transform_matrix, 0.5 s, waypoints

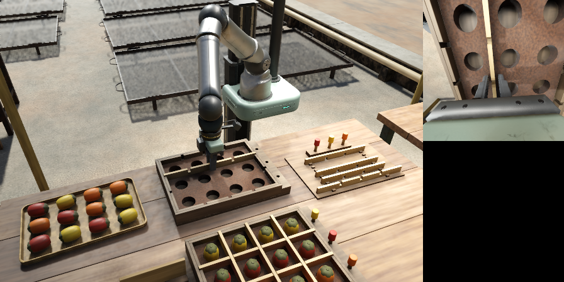R 465 -383 52, 0 0 -100, 100 -1 0, 21. Base. Camera 1297 -694 802, -76 28 -59, 36 93 -1
matrix: 0.014 1.000 0.000 0.465 1.000 -0.014 0.002 -0.383 0.002 0.000 -1.000 0.052; gripper: 0.021
base: 0.000 0.000 0.000

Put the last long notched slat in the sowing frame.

matrix: 0.014 1.000 0.000 0.473 1.000 -0.014 0.002 -0.366 0.002 0.000 -1.000 0.112
